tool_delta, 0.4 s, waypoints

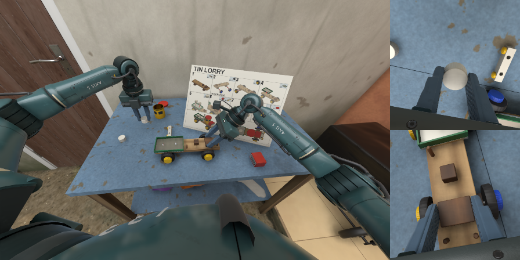R 58 397 353, -61 79 -6, -8 1 100, 42. L -223 356 448, 0 100 1, 99 0 11, 29. Base. Head 13 44. Camera 465, 0 69 72, 100 0 0

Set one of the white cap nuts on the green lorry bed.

R500500500500500500495 L428560497500499437489 E499500
